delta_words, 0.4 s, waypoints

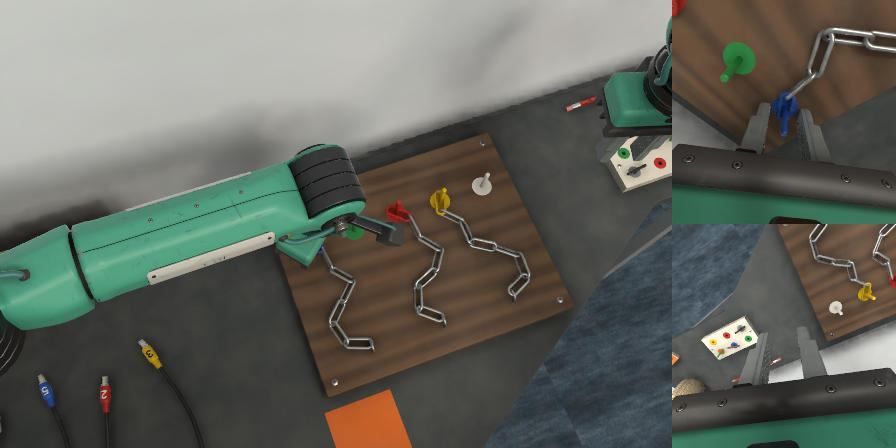R 320 646 337, 0 100 1, -100 0 -5, 28. L -37 831 297, -13 99 8, -49 0 -87, 30. Camera 848, 0 93 36, 100 0 0

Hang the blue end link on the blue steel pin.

R right 0 L up 29 near 1 tipnear 2 tipright 3
